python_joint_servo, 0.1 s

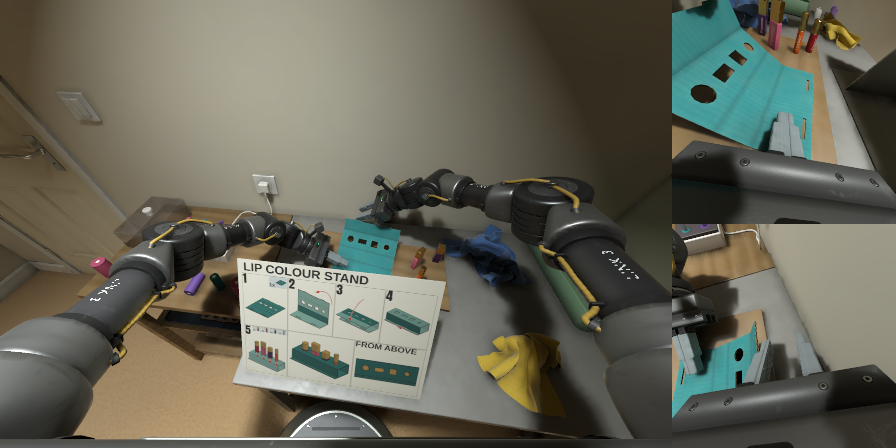R joints 82 22 -109 60 -21 21 -114, 722 -91 902, 31 67 -67, 94 -31 12, 32. L joints 67 14 -102 56 -25 45 -138, 562 -26 829, -20 -87 -45, -97 23 -1, 0. Torso joints 760. Base. Camera 129 0 1457, 70 0 -72, 0 -100 0
right.servo_j([1.429, 0.380, -1.905, 1.045, -0.369, 0.374, -1.990])
right.gripper.move(0.032)
left.servo_j([1.169, 0.242, -1.783, 0.971, -0.441, 0.780, -2.405])
left.gripper.move(0.000)
torso.move(0.760)
base.move(0.000, 0.000, 0.000)

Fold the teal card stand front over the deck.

right.servo_j([1.429, 0.377, -1.906, 1.041, -0.369, 0.374, -1.989])
left.servo_j([1.167, 0.236, -1.792, 0.960, -0.445, 0.776, -2.406])
